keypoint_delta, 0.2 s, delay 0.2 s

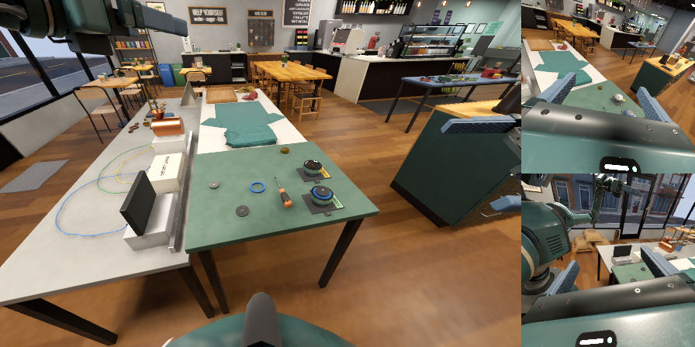R 275 125 188, -99 7 12, 9 -31 95, 110. L -175 -6 375, 47 16 87, 88 -1 -47, 110. Base. Camera 570, 0 62 79, 100 0 0

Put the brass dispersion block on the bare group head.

R501501503500500499500500500 L501501503500500500500500500 B564459575
